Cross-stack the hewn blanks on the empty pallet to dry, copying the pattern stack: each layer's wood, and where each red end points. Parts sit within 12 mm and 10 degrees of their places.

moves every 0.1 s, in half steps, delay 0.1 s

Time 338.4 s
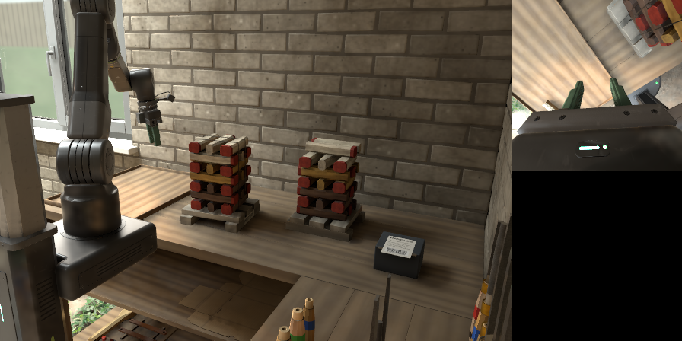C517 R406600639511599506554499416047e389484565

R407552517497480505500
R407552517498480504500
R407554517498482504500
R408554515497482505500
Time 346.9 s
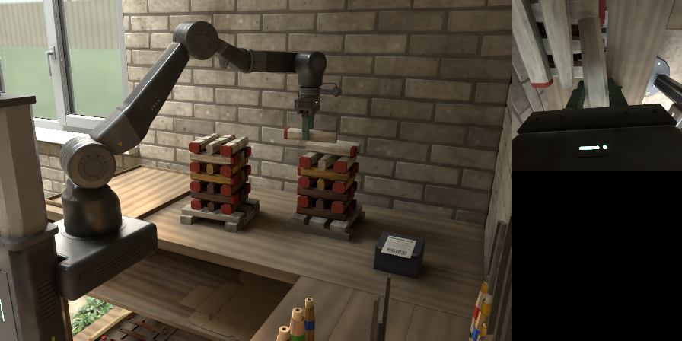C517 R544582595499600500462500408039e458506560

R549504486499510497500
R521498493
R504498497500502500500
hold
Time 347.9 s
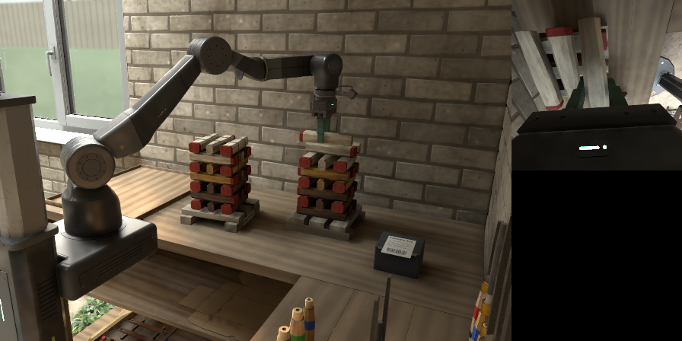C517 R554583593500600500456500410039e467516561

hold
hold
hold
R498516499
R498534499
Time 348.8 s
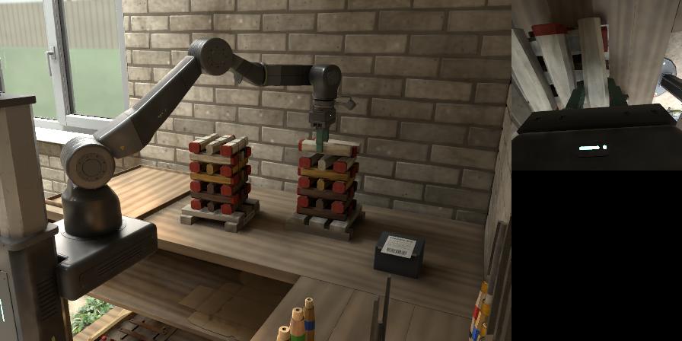C517 R553592593500600500456500410039e467517561

R498506499500500500508
R496498498
R496498498
hold
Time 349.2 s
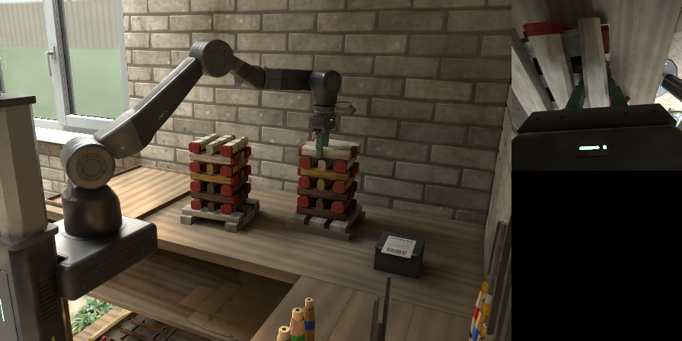C517 R554595593500600500456500410039e468518562

hold
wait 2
R496476498
R496454498
R489434495
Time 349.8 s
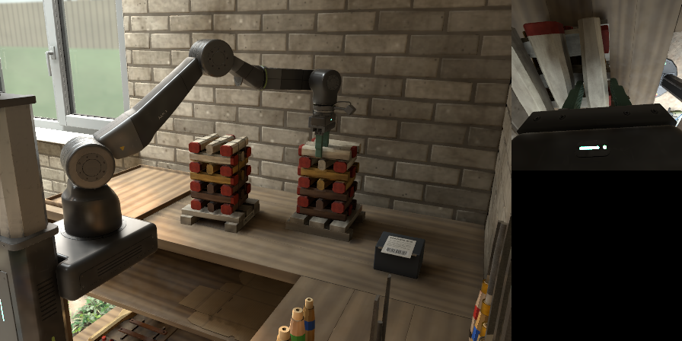C517 R553592593500600500456500410047e467516561

R478428491500500500540
R454430480500500500540
R431442468500500500540
R417454461501500498540
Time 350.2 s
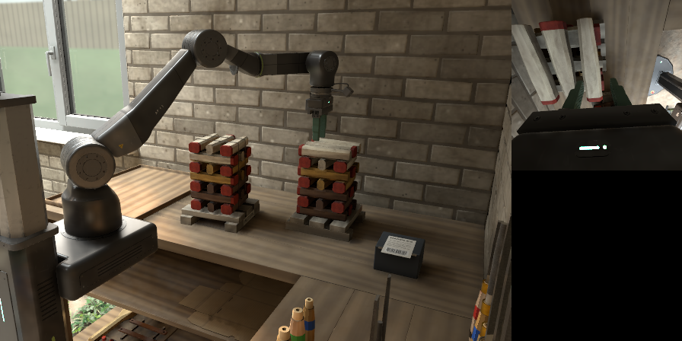C517 R549580591500600500456500410047e462509559

R412466461500500500540
R412476461499500502527
R414482462
R429488467
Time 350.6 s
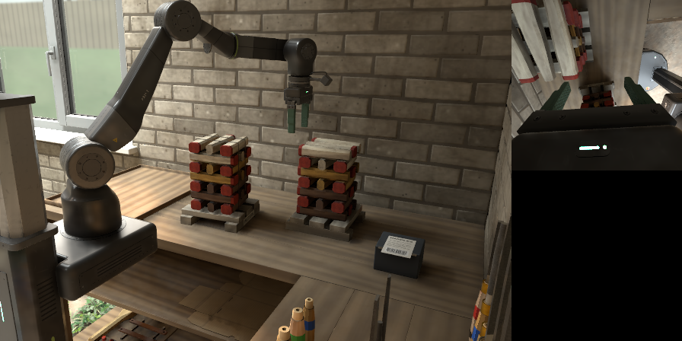C517 R531572582500600500456500410108e446493550

R449492477
R473496487
hold
hold
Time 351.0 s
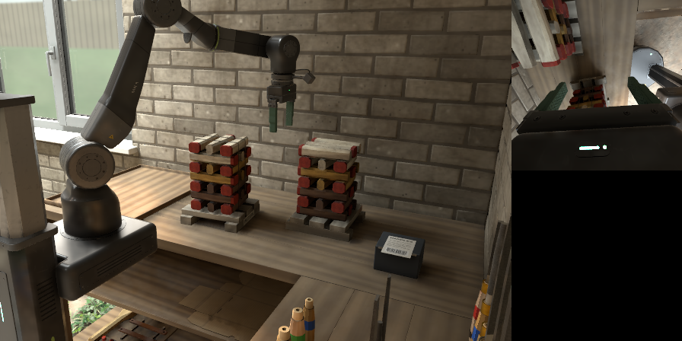C517 R519570577500600500456500410110e436486545

hold
hold
hold
hold
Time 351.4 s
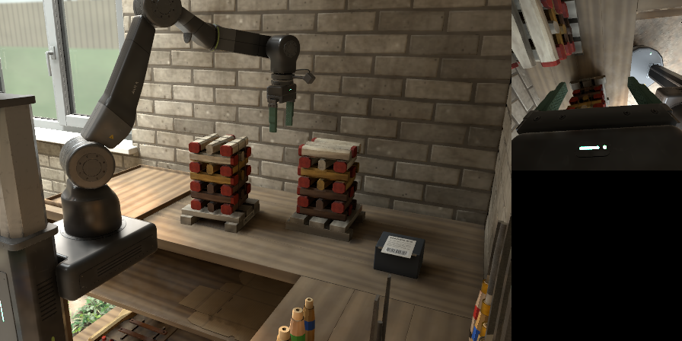C517 R519570577500600500456500410110e436486545

hold
hold
hold
hold
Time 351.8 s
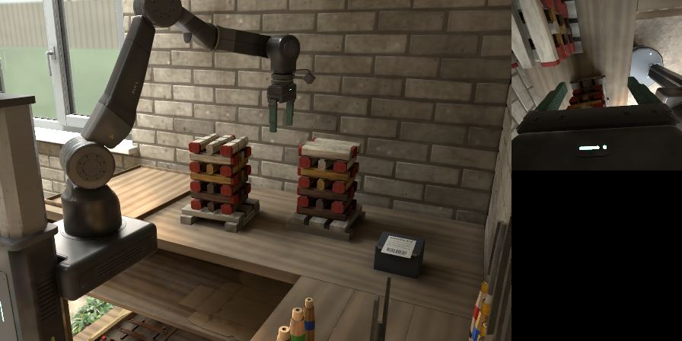C517 R519570577500600500456500410110e436486545

hold
hold
hold
hold
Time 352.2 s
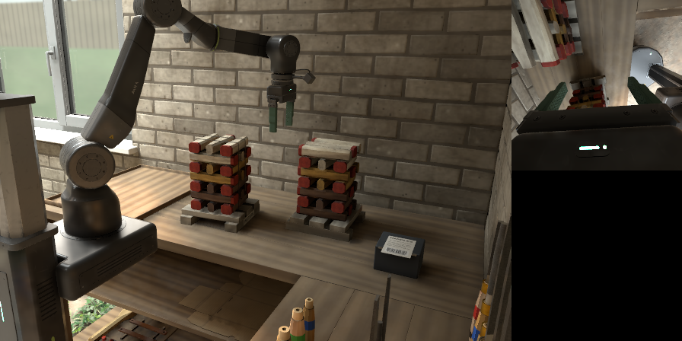C517 R519570577500600500456500410110e436486545

done
